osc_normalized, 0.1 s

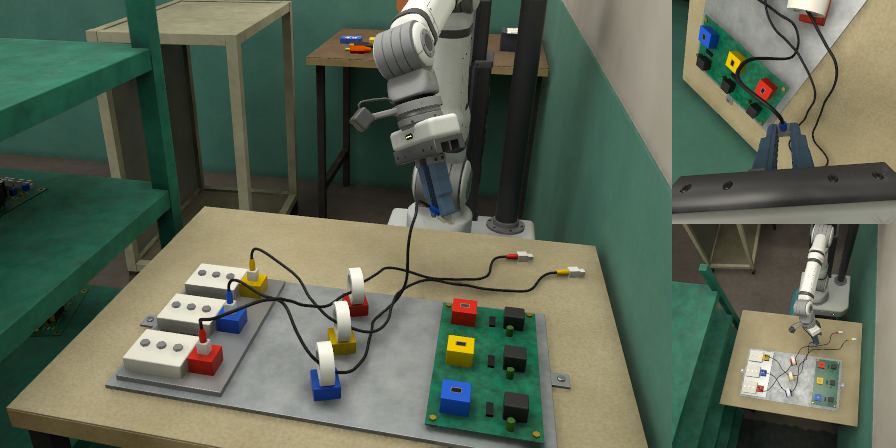R 519 28 136, 33 32 -88, -68 -57 -46, 13. Base. Camera 1337 72 519, -87 -21 -45, -23 97 0

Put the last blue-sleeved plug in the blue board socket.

[0.068, 0.012, -0.002, -0.047, -0.039, 0.041, 1.00, 0.000, 0.000, 0.000]
